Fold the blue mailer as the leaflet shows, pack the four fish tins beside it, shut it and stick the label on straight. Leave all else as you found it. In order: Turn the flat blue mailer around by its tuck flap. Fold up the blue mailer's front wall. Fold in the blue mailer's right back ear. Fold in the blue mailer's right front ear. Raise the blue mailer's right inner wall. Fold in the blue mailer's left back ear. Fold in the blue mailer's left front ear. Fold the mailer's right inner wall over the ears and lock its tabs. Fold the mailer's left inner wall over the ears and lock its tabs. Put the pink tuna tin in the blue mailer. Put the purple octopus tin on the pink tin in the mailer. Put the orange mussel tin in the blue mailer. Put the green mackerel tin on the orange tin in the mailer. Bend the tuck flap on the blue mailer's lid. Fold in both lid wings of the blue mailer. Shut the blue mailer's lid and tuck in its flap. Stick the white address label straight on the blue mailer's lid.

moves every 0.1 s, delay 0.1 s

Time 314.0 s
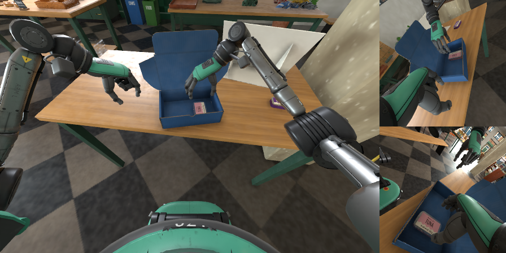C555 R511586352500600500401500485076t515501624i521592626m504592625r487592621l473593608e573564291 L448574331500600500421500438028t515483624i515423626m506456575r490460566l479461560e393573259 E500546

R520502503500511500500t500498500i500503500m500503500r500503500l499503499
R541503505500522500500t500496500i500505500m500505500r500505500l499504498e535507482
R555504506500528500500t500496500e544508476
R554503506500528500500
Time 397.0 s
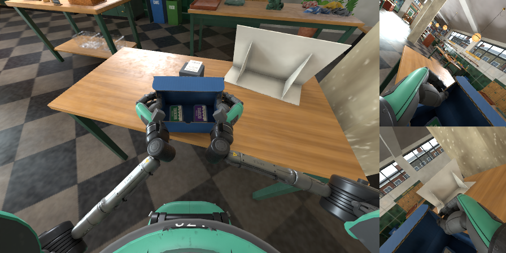C555 R528580338473508596595488528000t517538624i521552626m502550625r488547620l472549609e594588256 L469581338526509596596512473000t516460624i520446625m504448625r488453620l472450609e421602231 E500546

R498515498 L503513497503501501500
R498508501499499500500
Lt500474487
Rt499527488m503488493r500499500
Rt499522491i499485494m502489494
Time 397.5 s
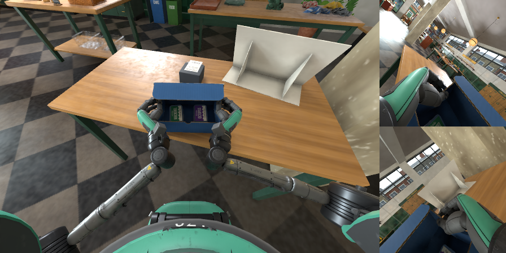C555 R528582337473504596595487527000t517538624i521552626m502550625r488547620l472549609e594588254 L469583337526505596596513474000t516460624i520446625m504448625r488453620l472450609e420602229 E500546

Rt500509497i500494498m501496498r500500499
Rt501500500i499500500m500501500r500501500
Rt500499500i498501500m500502500r500502500l500502500
Rt499499500i499501500m500502500r500503501l500503500
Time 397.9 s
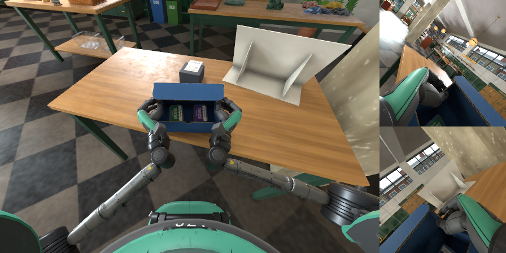C555 R528582337473505596595487527000t517537624i522553626m502550625r488546620l472549609e594588254 L469584337526505596596513474000t516460624i520446625m504448625r488453620l472450609e420602229 E500546

R500504502t499498500i500501499m500502500r500503500l500503500
Rt499495500i500505499m500506500r500507501l500505500
Rt499490500i500512498m500514500r499513501l500518500 Lt499474487
Rt499485500i500519498m502521499r499516501l499519500
